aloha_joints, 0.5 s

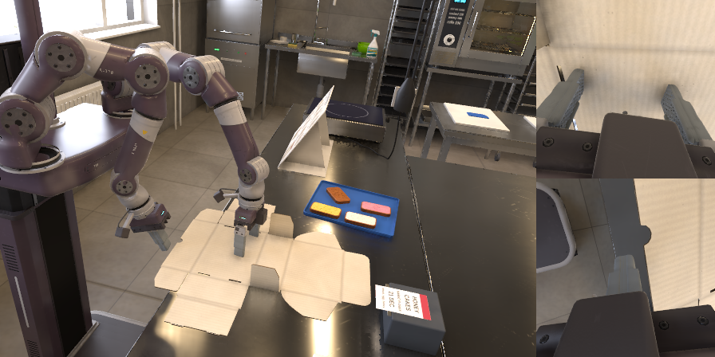R joints -31 36 54 111 0 -45 -63, 298 -47 6, 35 20 -92, 93 2 36, 0. L joints -19 62 17 68 0 33 12, 509 34 15, -1 0 -100, -12 -99 0, 93. Torso joints 817. Base. Camera 725 -863 691, -17 87 -46, 97 24 9
[-0.334, 1.090, 0.302, 1.185, -0.004, 0.573, 0.214, 0.99, -0.537, 0.622, 0.947, 1.936, 0.004, -0.779, -1.094, 0.00, 0.817, 0.000, 0.000, 0.000]

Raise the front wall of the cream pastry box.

[-0.343, 1.114, 0.297, 1.165, -0.046, 0.582, 0.264, 1.00, -0.502, 0.636, 1.009, 1.899, 0.010, -0.964, -1.169, 0.00, 0.817, 0.000, 0.000, 0.000]
